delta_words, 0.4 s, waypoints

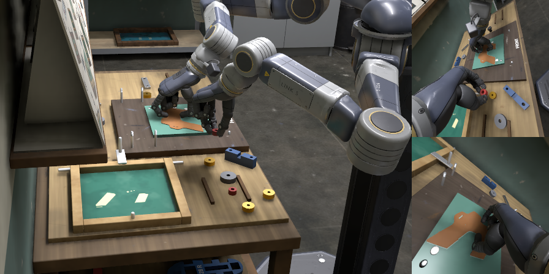R -49 692 1450, 1 100 0, -99 1 -10, 17, tips 17 24 107, 17 68 108, 7 45 64, -10 41 58, -22 41 52. L 53 618 1251, 0 100 -1, 67 -1 -74, 11, tips 15 -32 124, 24 -59 126, 6 -56 125, -10 -41 60, -21 -40 54. Base. Camera 727, 2 46 89, 100 -5 0

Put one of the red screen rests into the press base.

R right 1 away 2 close 15t500503498i501496499m500500500r500500500l501499500 L right 0 close 11t501496499i499504499m500501499r500500500l500500500 B500500500
